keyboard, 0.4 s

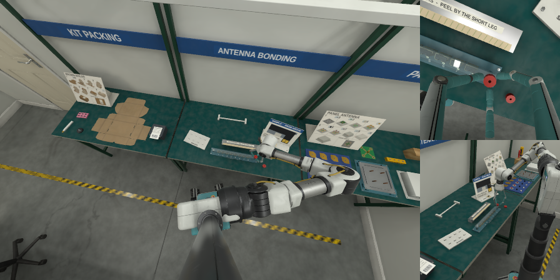R 368 1096 350, 0 100 0, 94 0 -33, 32, tips 0 -22 198, 19 11 199, -20 11 199. Base. Camera 1159, -1 91 42, 100 1 0

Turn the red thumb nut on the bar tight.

> a1 q39 z2 thumb 0 -1 0
